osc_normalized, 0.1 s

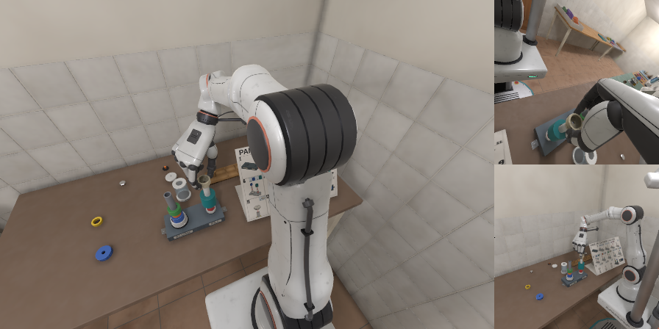R 470 85 223, 1 1 -100, -57 82 0, 21, tips 21 37 176, 21 94 178, 9 64 89, -14 61 79, -31 59 72. Base. Camera 16 125 737, 64 -28 -71, -40 -92 0

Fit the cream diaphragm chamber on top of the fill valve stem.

[-0.002, -0.003, -0.016, 0.000, 0.000, 0.000, 0.92, 0.000, 0.000, 0.000, 0.000, 0.000, 0.000, 0.000, 0.000, 0.000, 0.000, 0.000, 0.000, 0.000, 0.000, 0.000, 0.000, 0.000, 0.000]
